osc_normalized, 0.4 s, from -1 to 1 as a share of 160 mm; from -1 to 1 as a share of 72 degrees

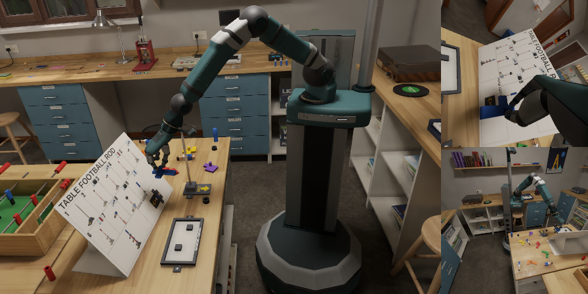R 502 -483 975, -8 -11 -99, 79 -61 0, 2, tips 15 34 124, 16 58 126, 6 44 70. Base. Camera 1312 106 1608, -79 -34 -51, -34 93 -9

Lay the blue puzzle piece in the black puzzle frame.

[0.328, 0.429, -0.415, 0.007, -0.001, 0.095, 1.00, 0.000, 0.000, 0.000, 0.000, 0.000, 0.000, 0.000, 0.000, 0.000, 0.000, 0.000, 0.000]
